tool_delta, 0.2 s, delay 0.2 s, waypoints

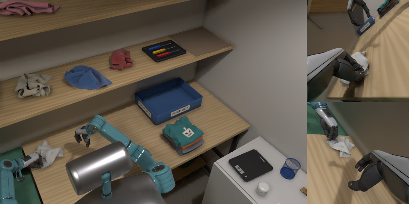R -343 1188 1022, -3 100 -4, -83 -1 56, 44, tips 15 17 124, 21 76 125, 4 76 125. L -577 1289 941, 18 94 29, -48 34 -81, 0, tips 14 -40 124, 22 -50 125, 3 -49 125. Base. Camera 1311, 3 65 76, 100 -4 0

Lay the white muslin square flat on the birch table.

R500501500500500500499t500500501i500500501m500500500 L500493481500500500501t506465481i496525486m502511493 B500500500
